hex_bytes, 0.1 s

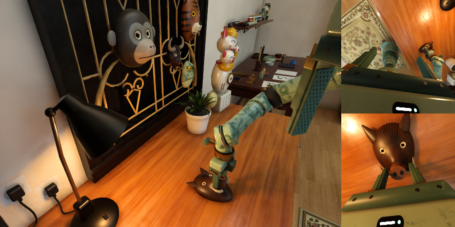R 181 576 506, 0 100 -1, 65 0 76, 56. L 156 113 116, -1 100 2, -26 -3 97, 110. Camera 646, -1 48 88, 100 2 0

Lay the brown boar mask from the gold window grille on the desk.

8008008008008008006D7800800800800800800000
